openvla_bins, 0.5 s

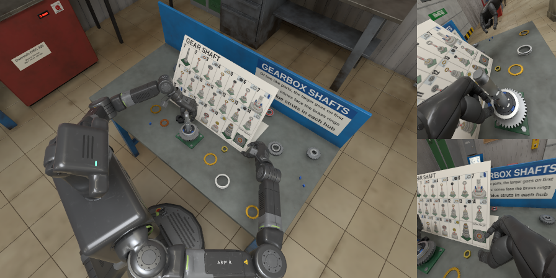R 170 44 1097, -55 -4 84, 64 -67 39, 18, tips 15 24 124, 15 70 125, 6 44 74, -10 40 66, -22 39 59. L -96 -100 1248, -1 62 78, -99 -14 10, 1, tips 16 -35 125, 16 -57 126, 6 -44 66, -10 -41 59, -21 -41 54. Base. Camera 1924, -1 -51 -86

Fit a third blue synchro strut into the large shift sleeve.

128 128 128 128 128 128 47 128 128 128 128 128 128 128 128 128 128 128 128 128 128 128 127 133 132 128 128 129 0 128 128 128 128 128 128 128 128 128 128 128 128 128 128 128 128 128 128
